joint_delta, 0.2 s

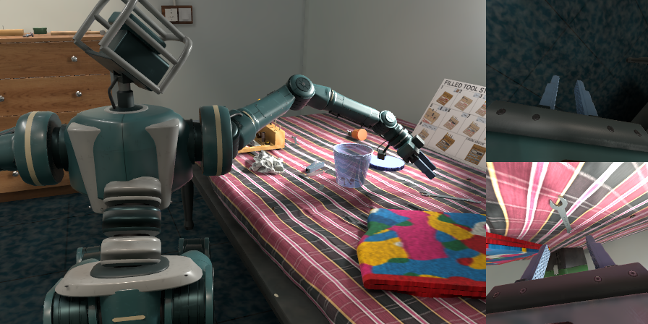R joints 118 49 111 58 3 30 61, 129 -889 82, -41 -63 -66, 84 -54 -1, 64. L joints 56 68 -58 118 65 -81 85, 459 314 2, 34 0 -94, 60 -77 22, 28. Torso joints 22. Base. Camera -1033 -113 575, 93 -15 -34, -16 -99 0

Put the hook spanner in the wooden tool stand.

R512503508501465500520500 B500500500
